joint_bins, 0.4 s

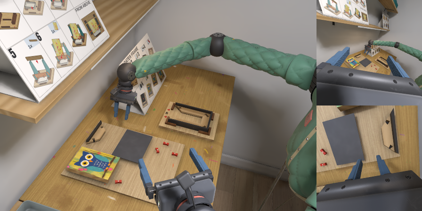R joints 83 32 -91 83 -85 72 -41, 897 -80 105, 0 27 -96, 100 0 0, 42. L joints 23 40 37 123 -72 85 -14, 569 485 508, 56 -83 -7, -82 -56 6, 110. Torso joints 672. Base. Camera 504 957 1008, 17 -78 -60, -95 -28 10

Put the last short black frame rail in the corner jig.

121 106 139 81 146 121 97 97 129 129 128 128 128 128 129 255 126 128 128 128
